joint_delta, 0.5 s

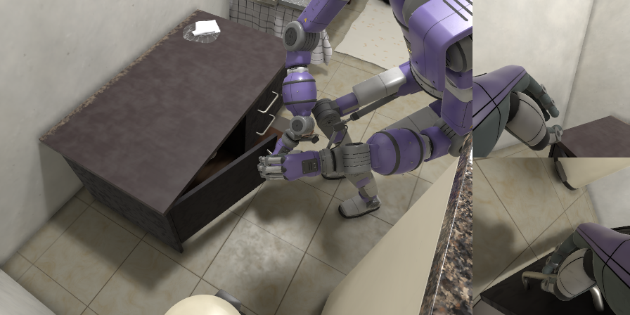R joints 66 19 -102 69 -19 -47 53, 369 -64 237, 23 -42 -88, 60 77 -21, 0, tips 15 39 124, 22 59 125, 5 49 123, -12 51 122. L joints 12 4 4 125 46 -20 8, 480 144 591, 61 -59 -53, -79 -45 -42, 13, tips 16 -33 122, 21 -60 124, 4 -63 124, -12 -65 122. Torso joints 164. Camera 673 608 1295, -14 -57 -81, -97 24 0

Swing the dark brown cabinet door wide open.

R492457510482544460483506t500496499i500503500m500505500r500505500 L556550442533279336605499t500504502i500495502m500499501r500499500
